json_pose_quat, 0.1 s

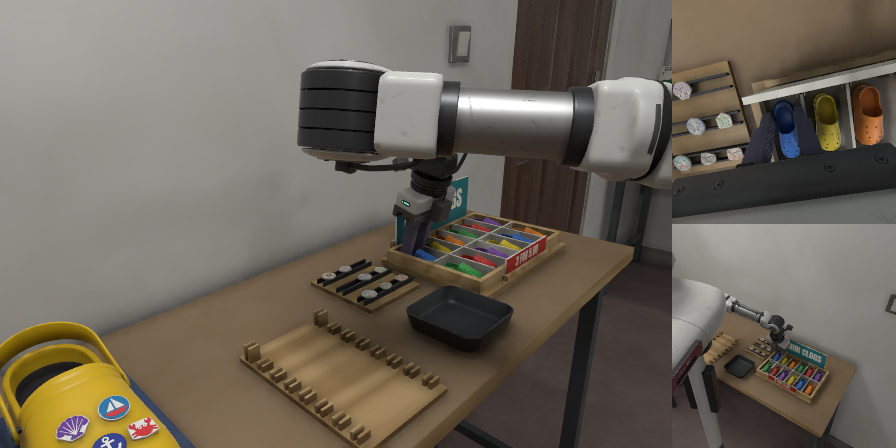R 628 -294 40, 23 -9 -97, -37 -93 -1, 25. Base. Camera 403 514 385, 40 -85 -33, -91 -41 -3
{"arm": {"position": [0.628, -0.294, 0.040], "rotation": [0.020, 0.974, -0.188, 0.122], "gripper": 0.025}, "base": [0.000, 0.000, 0.000]}

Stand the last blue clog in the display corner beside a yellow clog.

{"arm": {"rotation": [0.021, 0.974, -0.188, 0.122], "gripper": 0.035}}
